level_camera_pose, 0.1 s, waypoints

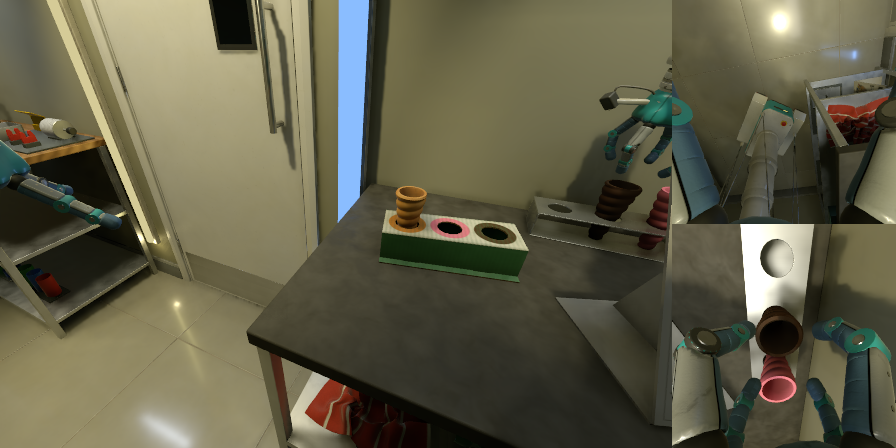R 567 185 523, 5 99 9, 92 -8 38, 70, tips 0 -42 123, 41 0 123, 0 41 123, -41 0 123. L -360 193 266, 0 100 0, -18 0 98, 126, tips 0 105 99, 104 0 100, 0 -104 100, -104 0 101. Base. Head -30 32. Camera 359, 0 52 85, 100 0 0
R642546381505599509592492538070t500500500i500500500m500500500r500500500 L410548316500600500482500598126t500500500i500500500m500500500r500500500 B500500500 E500500

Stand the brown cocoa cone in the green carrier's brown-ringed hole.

R642552381505599509592492538070i501500500r499500500 Li502500499m500498499r499500499
